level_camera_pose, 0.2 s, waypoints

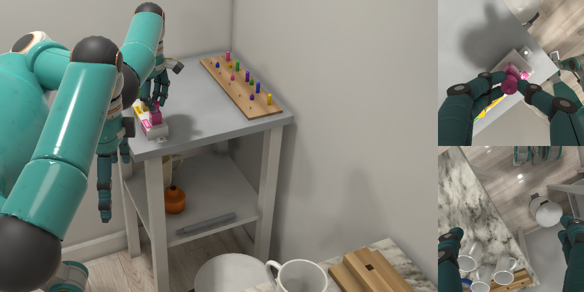R -170 606 691, 0 100 0, 0 0 100, 126, tips 0 -75 146, 12 74 147, -12 74 147. L -153 752 1177, 0 100 0, -39 0 -92, 13, tips 0 16 145, 12 -14 147, -12 -16 146. Base. Camera 847, 1 60 80, 100 -2 0
R458651423500600500500500600126t500500500i500500500m500500500 L462688544500600500461500408013t500500500i500500500m500500500 B500500500

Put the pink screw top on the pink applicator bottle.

L462689544500600500461500408000t500492497i500506498m500506498
